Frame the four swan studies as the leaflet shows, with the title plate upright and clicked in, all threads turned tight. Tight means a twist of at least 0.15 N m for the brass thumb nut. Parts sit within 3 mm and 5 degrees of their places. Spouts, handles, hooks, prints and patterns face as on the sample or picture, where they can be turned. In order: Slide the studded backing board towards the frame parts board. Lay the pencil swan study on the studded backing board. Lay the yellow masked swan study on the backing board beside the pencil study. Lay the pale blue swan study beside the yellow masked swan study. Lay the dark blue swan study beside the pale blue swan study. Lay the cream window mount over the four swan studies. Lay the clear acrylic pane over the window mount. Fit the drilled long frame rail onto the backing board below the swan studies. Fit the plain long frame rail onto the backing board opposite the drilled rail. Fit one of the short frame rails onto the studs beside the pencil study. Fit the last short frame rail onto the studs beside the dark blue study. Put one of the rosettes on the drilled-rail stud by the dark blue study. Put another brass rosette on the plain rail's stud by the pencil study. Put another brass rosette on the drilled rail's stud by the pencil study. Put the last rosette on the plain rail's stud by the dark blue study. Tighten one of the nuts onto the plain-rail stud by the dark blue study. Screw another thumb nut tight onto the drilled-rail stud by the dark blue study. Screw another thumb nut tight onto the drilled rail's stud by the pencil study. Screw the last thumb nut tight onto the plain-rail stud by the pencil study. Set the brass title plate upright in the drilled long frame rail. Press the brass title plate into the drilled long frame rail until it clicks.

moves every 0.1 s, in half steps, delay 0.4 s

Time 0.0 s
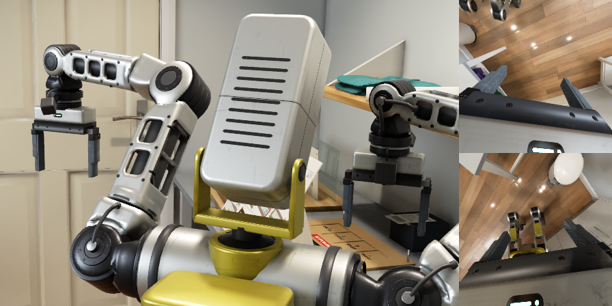C511 R564586519500600500594500465110e613544468 L420578573500600500406500535110e478532531

hold
R500496500 L500496500
R500488500e500488500 L500488500e500488500
R500476500e500474500 L500476500e500474500
R500464500e500462500 L500464500e500462500
R500454500e500458500 L500454500e500458500
R500446500e498454501 L500446500e497456499
R500452500e498456501 L500452500e497458499
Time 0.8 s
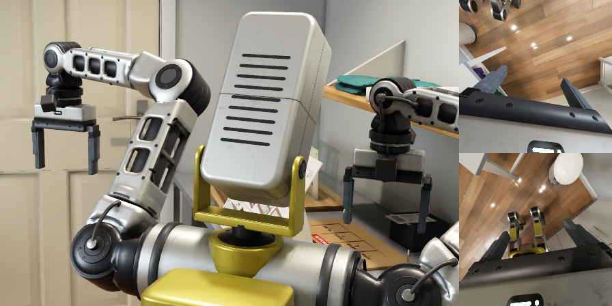C511 R564584519500600500594500465110e613543468 L420576573500600500406500535110e478531531

R500458500e500460500 L500458500e500460500
R500460500e500460500 L500460500e500460500
R500462500e500460500 L500462500e500460500
R500462500e500460500 L500462500e500460500
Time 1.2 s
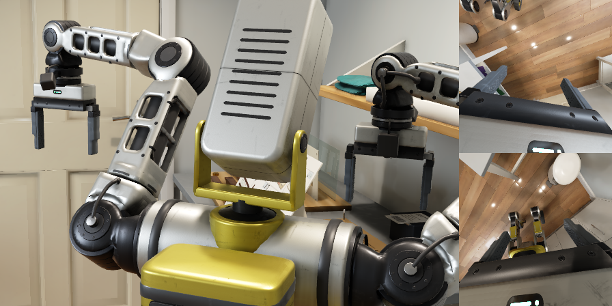C511 R564574519500600500594500465110e613534468 L420566573500600500406500535110e477522531

R500460500e500460500 L500460500e500460500
R500460500e500460500 L500458500e500460500
R500462500e500460500 L500462500e500460500
R500462500e500460500 L500462500e500460500
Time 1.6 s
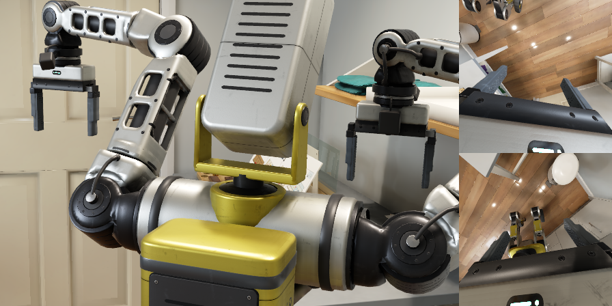C511 R564565519500600500594500465110e613525468 L420557573500600500406500535110e477513531

R500462500e500460500 L500462500e501460502
R500460500e500460500 L500460500e501460502
R500460500e500460500 L500460500e500460500
R500462500e500460500 L500462500e500460500
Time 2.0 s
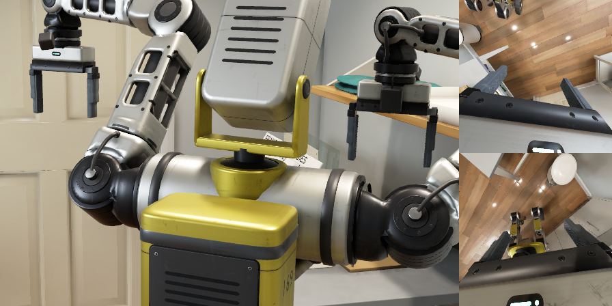C511 R564557519500600500594500465110e613516468 L420548573500600500406500535110e477505531

R500468500e503462501 L500468500e503460501
R500480500e503472501 L500480500e503470501
hold
hold
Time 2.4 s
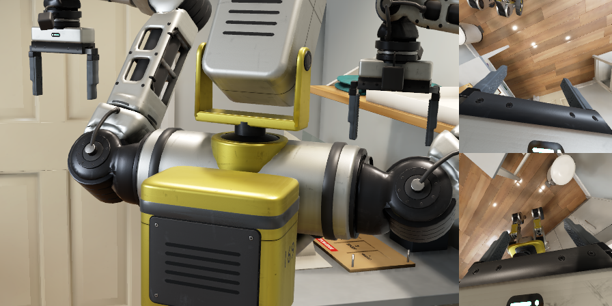C511 R564548519500600500594500465110e613507468 L420539573500600500406500535110e477496531

hold
hold
hold
hold
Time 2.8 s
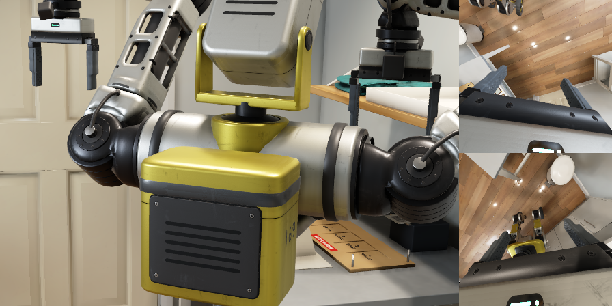C511 R564545519500600500594500465110e613502468 L420536573500600500406500535110e478490531

hold
L496502500
L490504498499498503500
L487504497498498505500
L485504497498496505500e503510514
L479506495498496505500e504514521
L475510495497496508500e502514521
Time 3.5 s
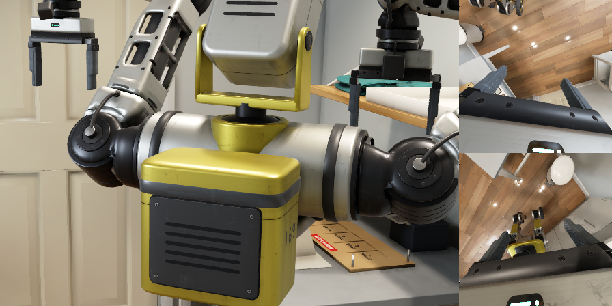C511 R564544519500600500594500465110e613502468 L419536573500600500406500535110e477490531

L470510493496494511500e501516520
L466508490495494512500e500520522
L463506489495494512500e500522527
L460506487496494513500e501524529
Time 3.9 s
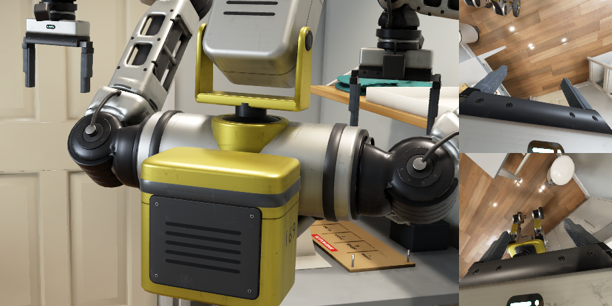C511 R564544519500600500594500465110e613502468 L416537573496600499405497532110e478492534

L456506484495494516500e504528529
L455502482492494520500e502534530
L454498481491492522500e503536532
L452494477492492524500e501540533
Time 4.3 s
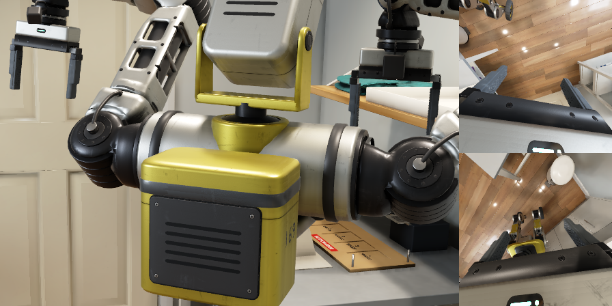C511 R564544519500600500594500465110e613502468 L409539571488599495405490529110e478496539

L451488473490494525500e502544535
L452482473488494529500e500548536
L454476472487494531500e499552534
R500500500 L456470471485496532500e499560534
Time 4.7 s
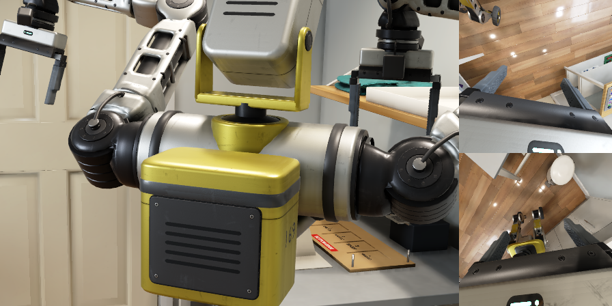C511 R564544519500600500594500465110e613502468 L399540567474596489406478525110e478503546

L460460471484498535500e497560533
L467452474483498538500e497564530
L474444475480498539500e494566528
L483436480477500543500e493574526
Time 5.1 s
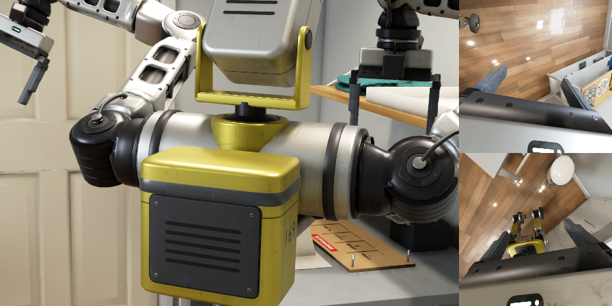C511 R564544519500600500594500465110e613502468 L389536561456587480411460523110e478513553

L495428485475500544500e489576523
L508422494472502546500e488582520
L520416503471504548500e489586514
Re498498501 L536416513467504550500e488588508
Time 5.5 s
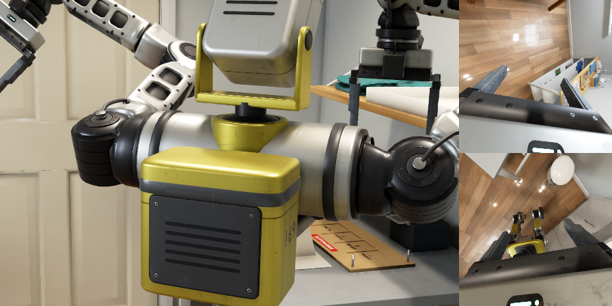C511 R564544519500600500594500465110e613502468 L381526555434569469425441528110e477526560

L554416522465506551500e484592504
L572418535462508553500e481594498
L589426547461508556500e482594491
L607438560459508557500e477594485
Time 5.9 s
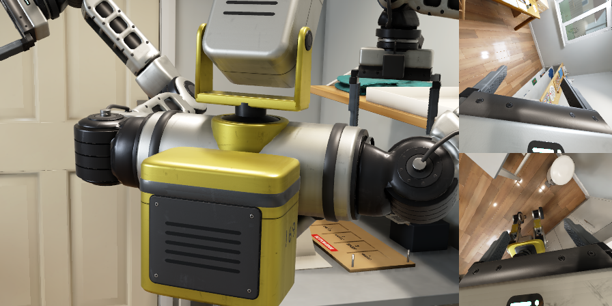C511 R564544519500600500594500465110e613502468 L383509554415535460449426543110e475544564

L626452566457510557500e469594480
L638472569455508557500e460594473
L643492560454506555500e447586471
L630506539457502549500e429572471
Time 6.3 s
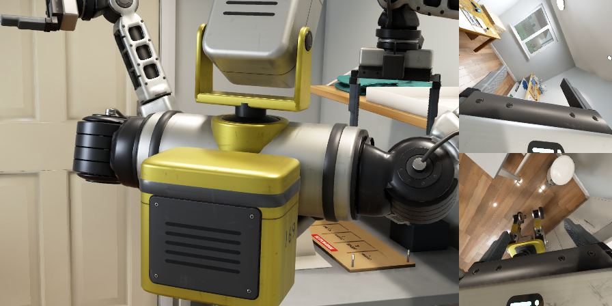C511 R564544519500600500594500465110e613502468 L398491561408488462482427566110e472564564

L598512507465494538500e409546479
L554508477473486523500e394516491
L517502462477482512500e391490497
L497498459479480506500e393474496
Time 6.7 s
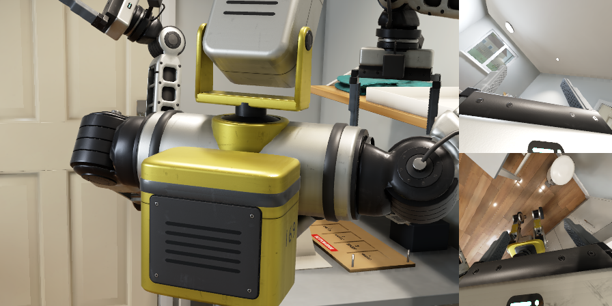C511 R564544519500600500594500465110e613501468 L427485575422441480514452587110e463583558

L490496462478480505500e397464492
L491500469471480506500e402456487
L493504477465478506500e402452480
L494508488460474509500e406448474
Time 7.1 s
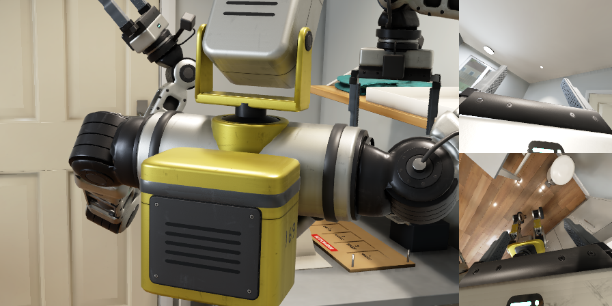C511 R564544519500600500594500465110e613502468 L442487573437423490514477596110e442588555

L495514494454470512500e411446467
L497518499450466516500e417442461
L504520503450462525500e422442452
L516520505452458538500e427440445
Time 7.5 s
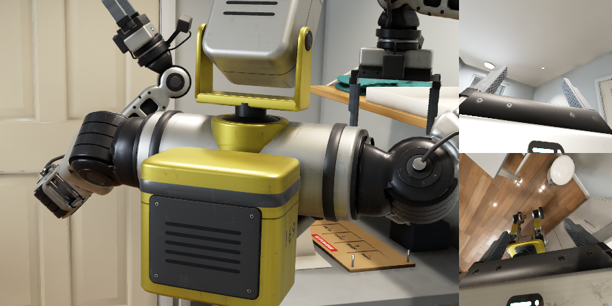C511 R564544519500600500594500465110e613502468 L440487566442419498499499600110e420580552

L535520507456456551500e437438442
L560522508466454569500e443440437
L588532514477458588500e449438434
L605556521484464600500
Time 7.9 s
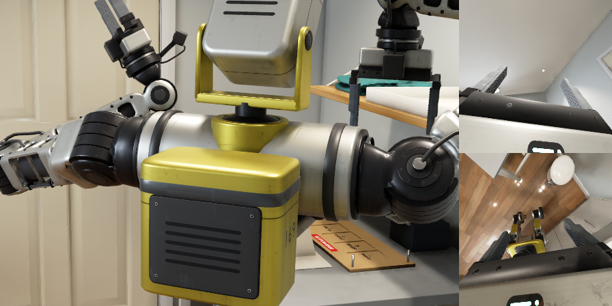C511 R564544519500600500594500465110e613501468 L440491566452414515472532591110e402567544

L604586528485470604500
L592614532482476601500e470456432
L571636534480478598500e475464432
L547650535480480593500e481472436
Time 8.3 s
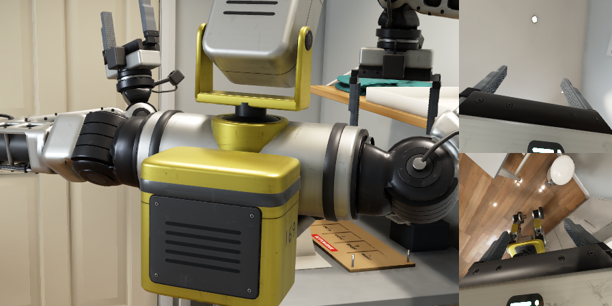C511 R564544519500600500594500465110e613501468 L452497568491405529429526565110e389554530

L522660534480480589500e486476442
L502666530481480586500e489480447
L489660526482482583500e495484460
L480650522483486578500e496488471
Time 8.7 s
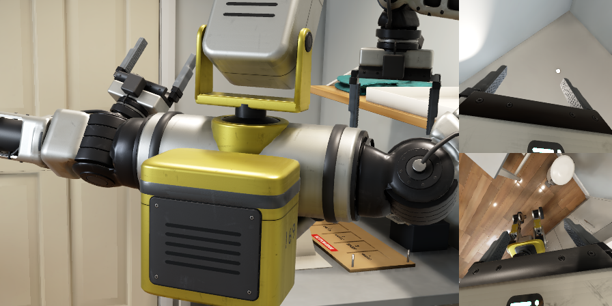C511 R564544519500600500594500465110e613502468 L472520574551426544417473549110e382545515

L472640516487490576500e500494482
L466630513490494573500e499496489
L462618508491500570500e500496496
L460608505491504567500e502500504
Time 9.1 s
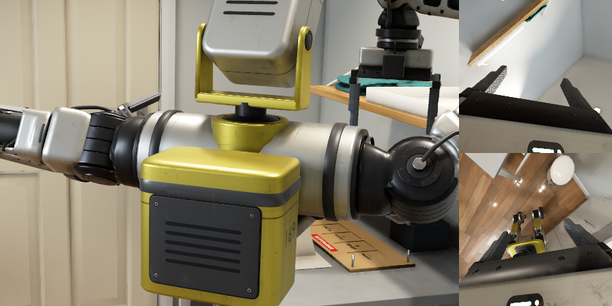C511 R564544519500600500594500465110e613501468 L473555581575476561442432545110e380541505

L458596501492508564500e501500506
L456586498491512563500e499500507
L453578495491514558500e500500509
L455570491491518554500e502504513
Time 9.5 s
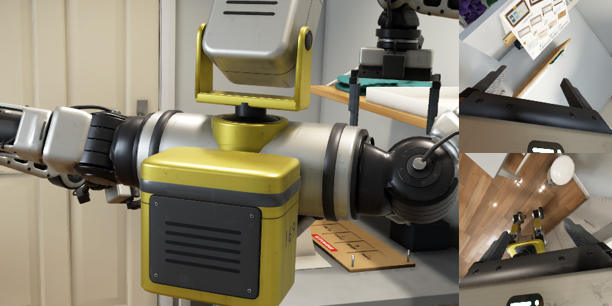C511 R564544519500600500594500465110e613502468 L466583584573522564483414549110e380540502

L453562488490520550500e501506511
L453556486488520547500
L453548483489520544500
L454542481487522540500
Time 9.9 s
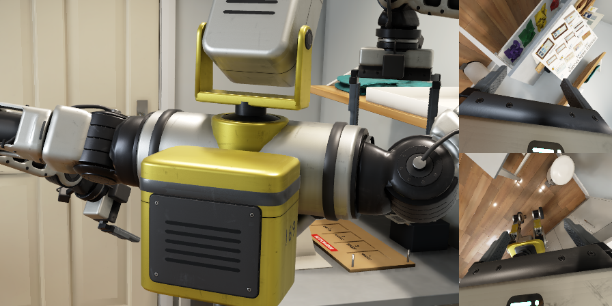C511 R564544519500600500594500465110e613501468 L456602583559557557527419553110e380540504

L454534481487522536500
L456530480485520532500
L458526479484520531500
L461522477485520528500
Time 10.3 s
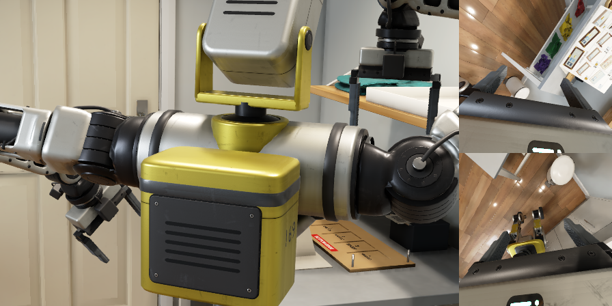C511 R564544519500600500594500465110e613501468 L446615580543579543561439551110e381541506

L462516479486518525500
L465512480487518522500
L469510480487516518500
L473508482486514516500
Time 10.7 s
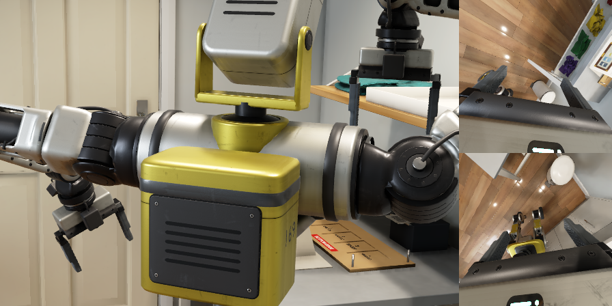C511 R564544519500600500594500465110e613501468 L437622576527592528581463545110e381541509

L474506484488514515500
L477504485488514513500
L479502486490510512500
L483500488491508509500
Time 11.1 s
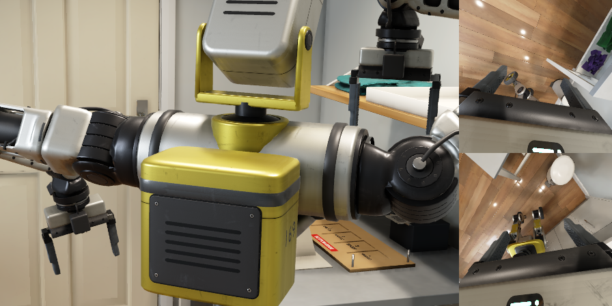C511 R564544519500600500594500465110e613501468 L429625571514598515591482536110e381541510

L486500489492508506500
L489500492494506505500
L493500495496504504500
L496500496497504504500
